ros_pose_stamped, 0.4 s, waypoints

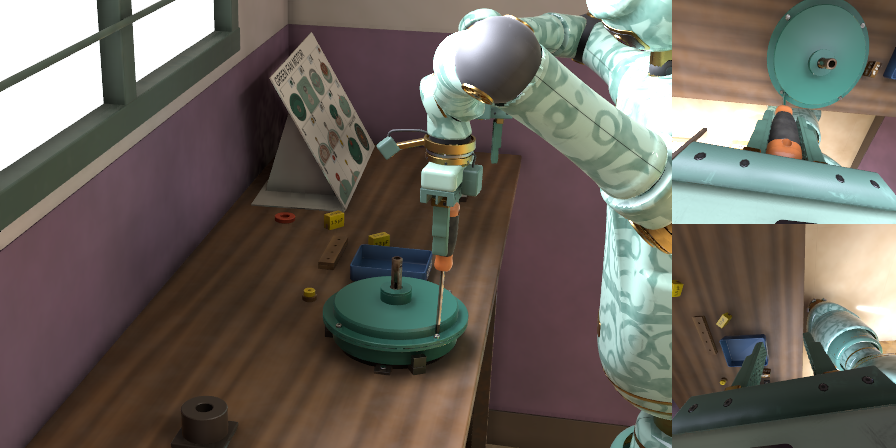R 380 -310 192, 0 0 -100, -99 -17 0, 52. L 386 112 200, 1 1 -100, -14 -99 -1, 31. Base. Camera 243 1558 801, 19 -91 -37, -98 -21 1
right_pose: {position: {x: 0.3802, y: -0.3103, z: 0.1916}, orientation: {x: -0.764, y: 0.645, z: 0.000, w: 0.001}}
right_gripper: {position: 0.0523}
left_pose: {position: {x: 0.3864, y: 0.1123, z: 0.2000}, orientation: {x: -0.998, y: 0.069, z: -0.003, w: 0.004}}
left_gripper: {position: 0.0315}
base: {forward: 0.0000, left: 0.0000, turn_left: 0.000}

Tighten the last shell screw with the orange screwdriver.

right_pose: {position: {x: 0.3809, y: -0.3103, z: 0.1912}, orientation: {x: -0.764, y: 0.645, z: 0.000, w: 0.001}}
left_pose: {position: {x: 0.3888, y: 0.1140, z: 0.1939}, orientation: {x: -0.998, y: -0.066, z: -0.010, w: 0.006}}
left_gripper: {position: 0.0226}
base: {forward: -0.0002, left: -0.0001, turn_left: 0.000}
